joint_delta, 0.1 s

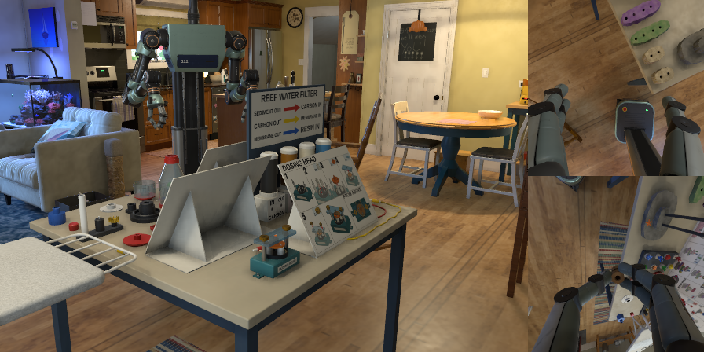R joints -12 19 131 16 -97 -28, 405 -280 1060, 34 0 -94, 72 64 26, 7, tips 0 -13 145, 12 11 146, -12 11 146. L joints -18 1 137 1 -100 91, 369 242 1060, 34 0 -94, 0 -100 0, 126, tips 0 75 145, 12 -74 147, -12 -74 147. Torso joints 916. Base. Camera 2675 -681 1386, -89 38 -25, 39 92 1

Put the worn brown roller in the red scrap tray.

R501497499498499498493t500508497i500495498m500493497 L501502499501500501500 B508450547
